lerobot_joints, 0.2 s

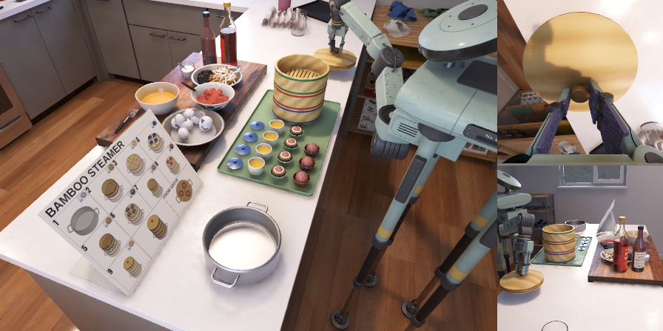R joints 64 108 -78 45 -103 102 -121, 730 -501 120, 6 -33 -94, 98 17 0, 30. Torso joints 599. Base. Camera 11 974 809, 48 -55 -68, -75 -66 0
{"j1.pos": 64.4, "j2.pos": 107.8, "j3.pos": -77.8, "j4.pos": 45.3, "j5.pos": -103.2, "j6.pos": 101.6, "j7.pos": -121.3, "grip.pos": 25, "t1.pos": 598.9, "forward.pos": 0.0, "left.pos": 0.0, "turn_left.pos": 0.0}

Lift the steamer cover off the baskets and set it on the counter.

{"j1.pos": 62.6, "j2.pos": 105.5, "j3.pos": -80.1, "j4.pos": 41.6, "j5.pos": -105.2, "j6.pos": 98.8, "j7.pos": -119.4, "grip.pos": 17, "t1.pos": 599.0, "forward.pos": 0.0, "left.pos": 0.0, "turn_left.pos": 0.0}
